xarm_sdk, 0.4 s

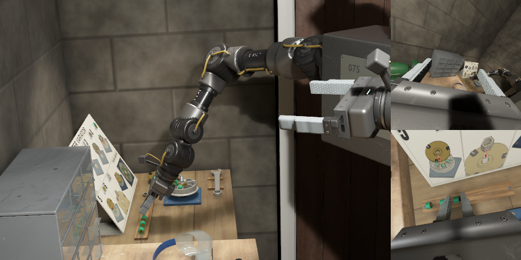R 409 -673 52, 48 -30 -82, -52 -85 0, 23. L 505 215 596, 44 -89 -7, -87 -45 22, 110. Base. Camera 1101 949 865, -46 -83 -31, -87 50 -6
right.set_servo_cartesian([408.7, -673.0, 51.8, 179.9, -34.5, -31.5])
right.set_gripper_position(175)
left.set_servo_cartesian([504.8, 215.3, 595.7, 107.7, -76.8, 9.1])
left.set_gripper_position(850)
base.move(0.0, 0.0, 0.0)

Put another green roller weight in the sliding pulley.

right.set_servo_cartesian([413.8, -673.3, 35.1, 180.0, -34.5, -34.3])
right.set_gripper_position(0)
left.set_servo_cartesian([505.1, 215.5, 595.6, 107.7, -76.8, 9.1])
